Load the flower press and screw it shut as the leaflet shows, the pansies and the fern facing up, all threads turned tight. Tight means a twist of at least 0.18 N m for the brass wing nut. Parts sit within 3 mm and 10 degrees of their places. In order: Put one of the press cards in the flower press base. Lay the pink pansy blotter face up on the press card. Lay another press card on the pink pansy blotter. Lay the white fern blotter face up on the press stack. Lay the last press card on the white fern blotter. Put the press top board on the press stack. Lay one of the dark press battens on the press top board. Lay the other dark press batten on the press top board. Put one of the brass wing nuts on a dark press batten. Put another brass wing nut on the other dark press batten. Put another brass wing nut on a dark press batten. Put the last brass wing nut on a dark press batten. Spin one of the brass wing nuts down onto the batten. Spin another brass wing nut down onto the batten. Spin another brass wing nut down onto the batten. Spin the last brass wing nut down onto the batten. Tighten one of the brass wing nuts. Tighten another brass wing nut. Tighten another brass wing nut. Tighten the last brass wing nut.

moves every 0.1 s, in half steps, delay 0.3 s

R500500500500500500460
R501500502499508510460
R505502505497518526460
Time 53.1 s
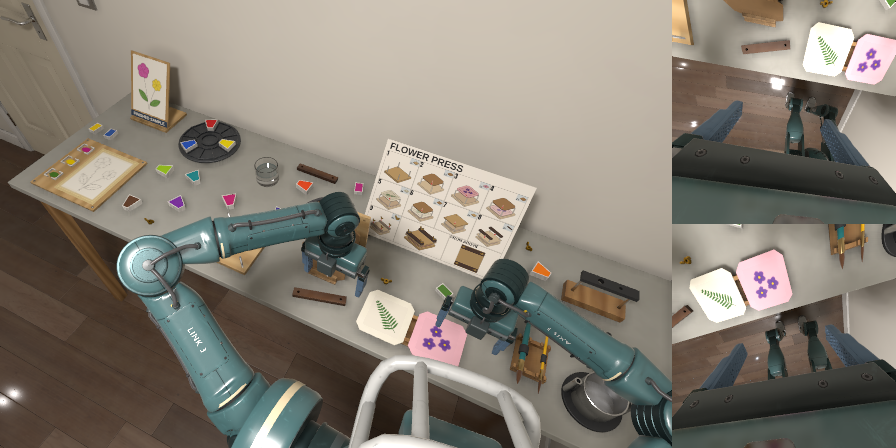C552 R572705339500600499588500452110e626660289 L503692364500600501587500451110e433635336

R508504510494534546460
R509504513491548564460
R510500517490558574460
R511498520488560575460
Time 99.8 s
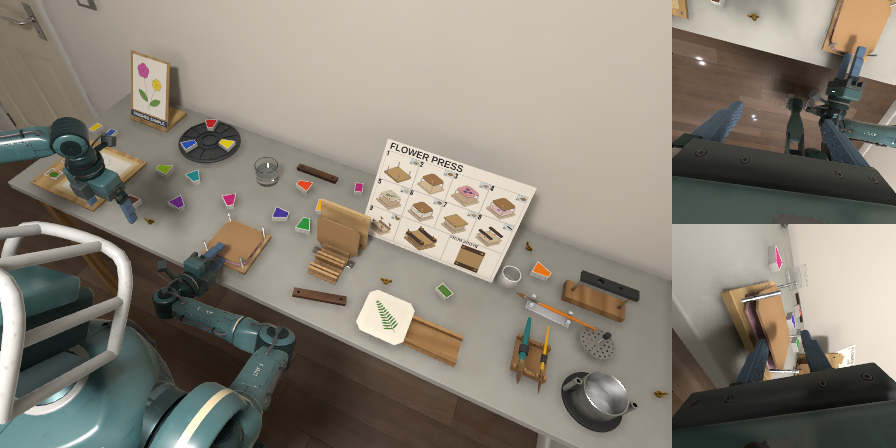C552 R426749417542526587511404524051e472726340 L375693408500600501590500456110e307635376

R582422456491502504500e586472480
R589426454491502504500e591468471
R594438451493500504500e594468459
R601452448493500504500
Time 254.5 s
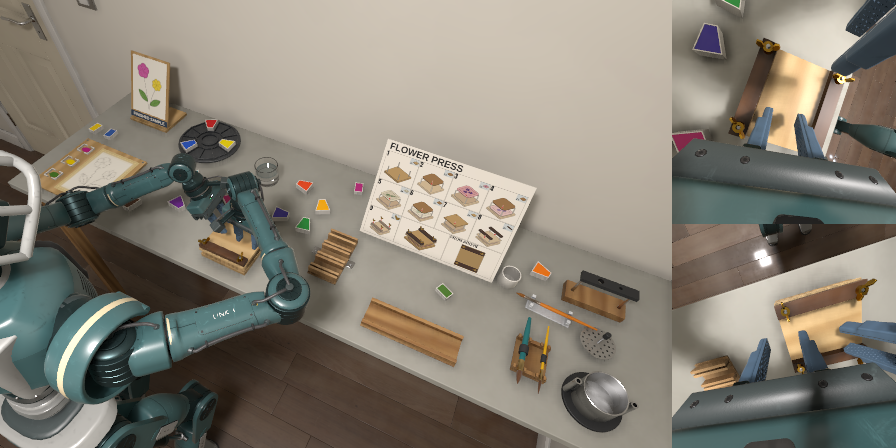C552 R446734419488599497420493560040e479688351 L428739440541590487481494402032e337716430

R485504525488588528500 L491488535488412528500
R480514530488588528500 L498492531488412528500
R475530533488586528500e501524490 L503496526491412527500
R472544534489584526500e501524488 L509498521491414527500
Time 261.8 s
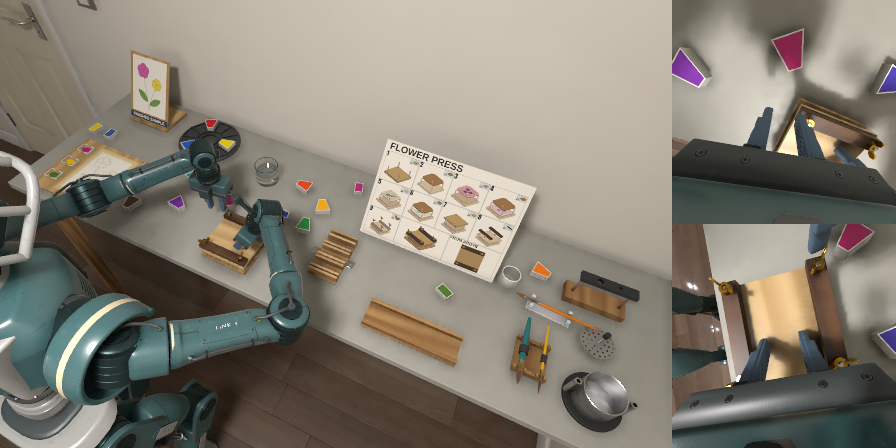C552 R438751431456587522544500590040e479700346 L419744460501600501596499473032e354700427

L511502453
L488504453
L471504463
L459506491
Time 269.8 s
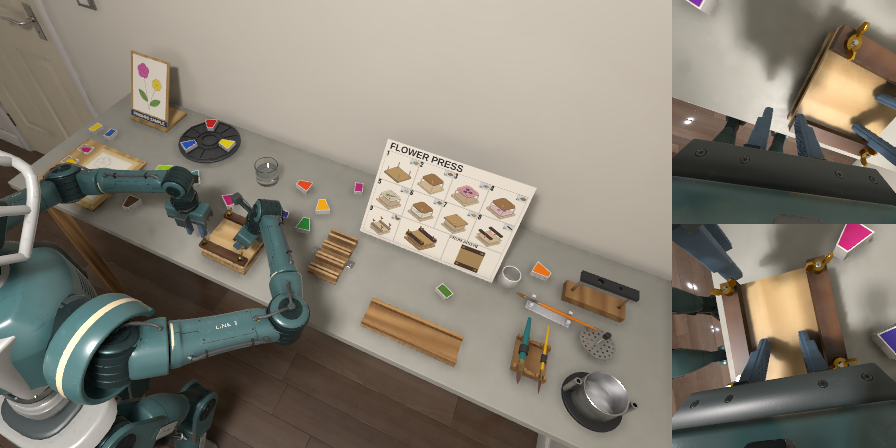C552 R438751431456587522544500590040e479700346 L409745434501600502596499472031e335702438

L488504453
L474504460
L479504480
L491502494
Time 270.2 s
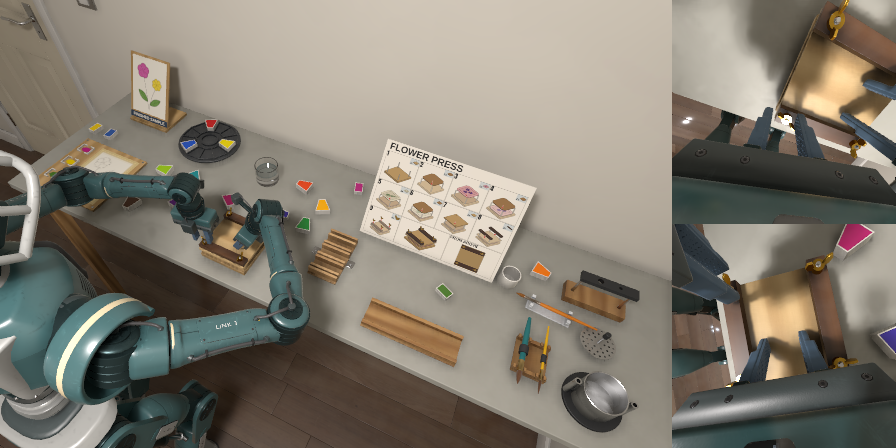C552 R438751431456587522544500590040e479700346 L412745425502600502596499472032e338703436

hold
hold
R500500500499498498500 L510500503500506500500
R502474501499494496483 L519498505500516500500
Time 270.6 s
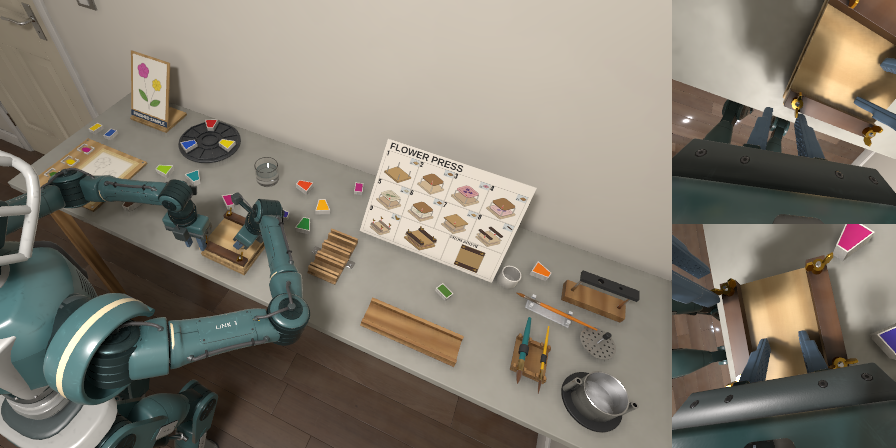C552 R438751431456587522544500590040e479700346 L409745423502600502596499472032e336704436

R505434503503480490500 L523498514499536502500e516478500
R513404506505462483500 L520498520499552502500
R520410510505442474500 L513498520500552500500
R527432514504426468500 L510500517500542500500
R533462517505416464500e474456557 L506502510500524500500
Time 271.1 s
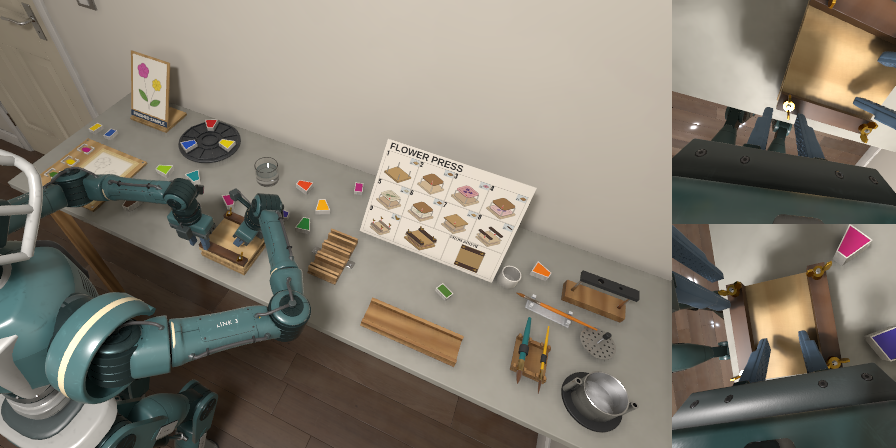C552 R439743431458589518534497594040e479695350 L412745425501600502590500455032e339701436

R535490518507412465500e474466551
R536516520508412463500e477478539
R534534520507416465500e482488528
R528540518506430471500e487498519
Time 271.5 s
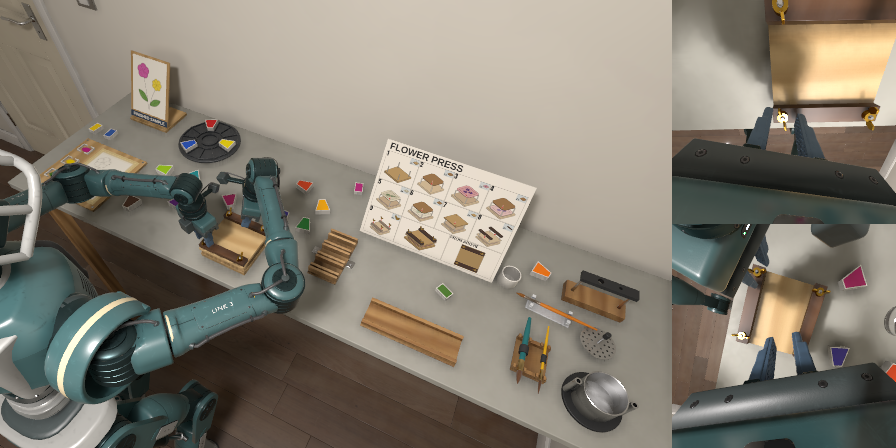C552 R445730434474597503479492597023e474686361 L414745427502600502576500435032e339699436

R521536514506448479500
R512524507503472488500
hold
hold
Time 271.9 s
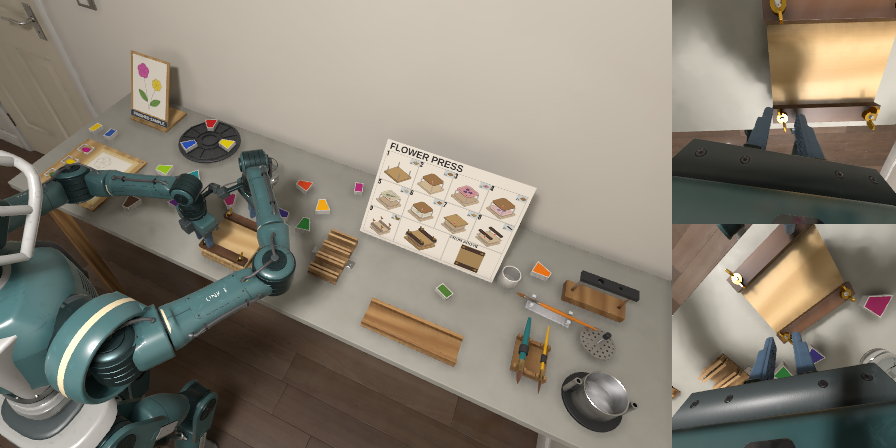C552 R451737438497600499429499571023e471685366 L414745427502600502576500435032e339700436

hold
hold
hold
hold
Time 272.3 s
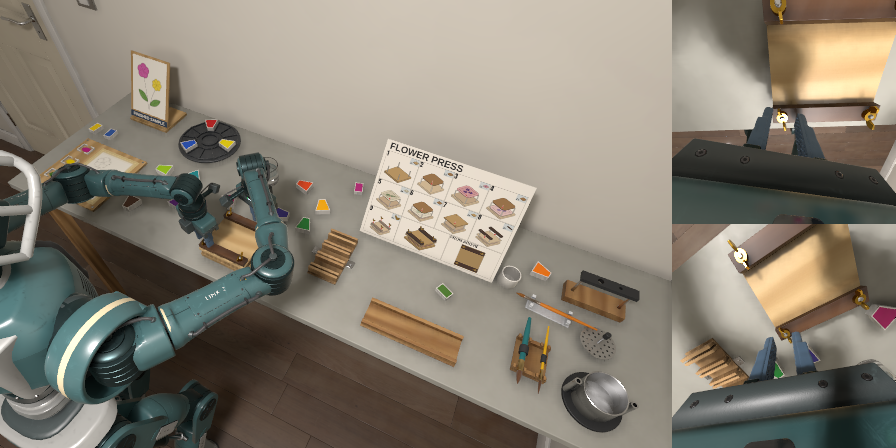C552 R452739438500600500424500565023e471685366 L414745427502600502576500435032e339700436

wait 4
L499498498
hold
hold
hold
R503514505 L498506499499490502489
R504528507501500498497 L494510498498482501500
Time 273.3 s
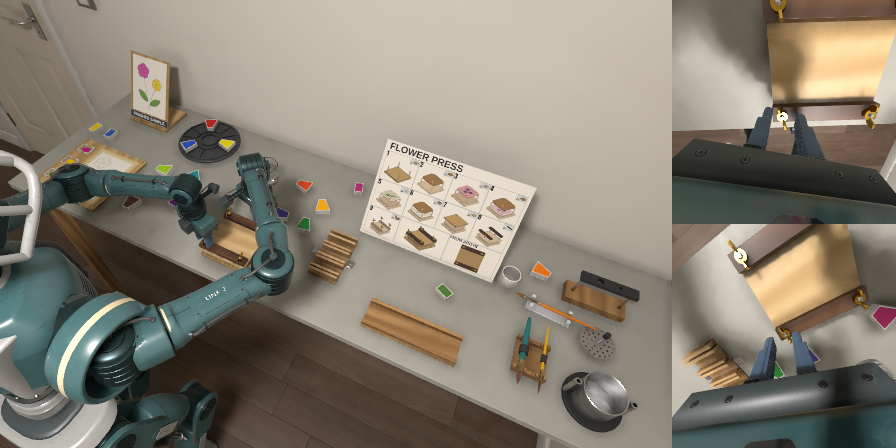C552 R452739438500600500424500565023e471685366 L414745427502600502576500435032e339700436

R504538507
R503536505 L498502501498496499500
R501528502
R501520502
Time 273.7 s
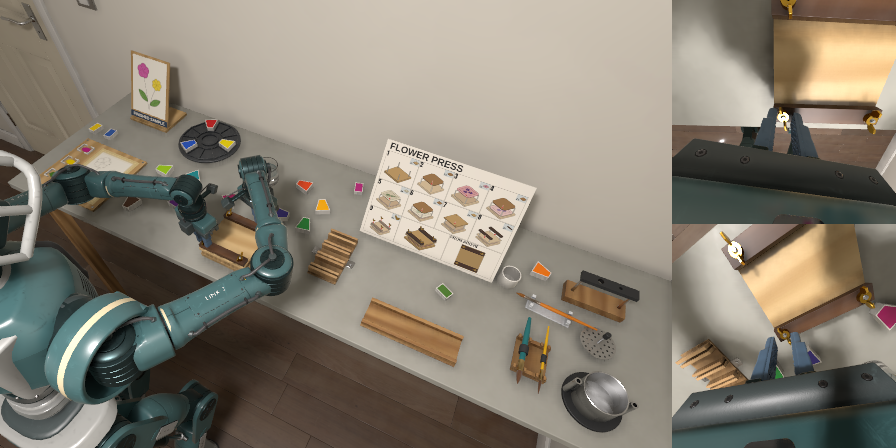C552 R453744440501600500424501565020e470687367 L413746427501600501581499441021e339701436

R500510500
hold
hold
R500500500500500500479 L500500500500500500479
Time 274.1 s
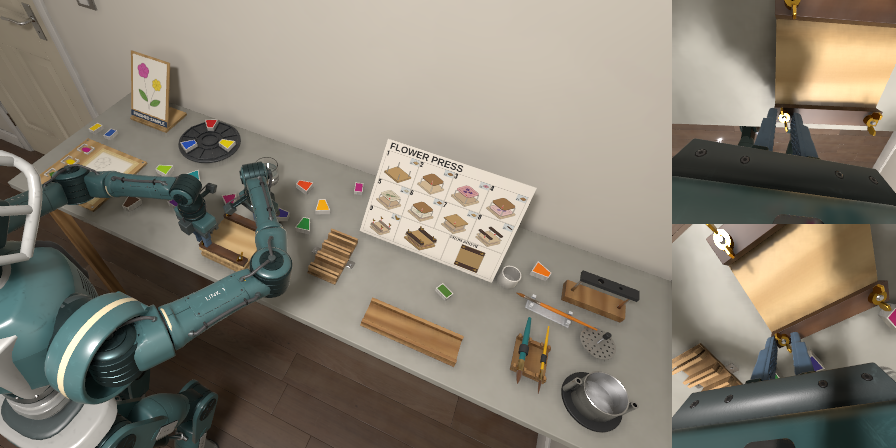C552 R453748440501600500424501565020e470690367 L413746427501600500581499441021e339701436

hold
hold
hold
hold
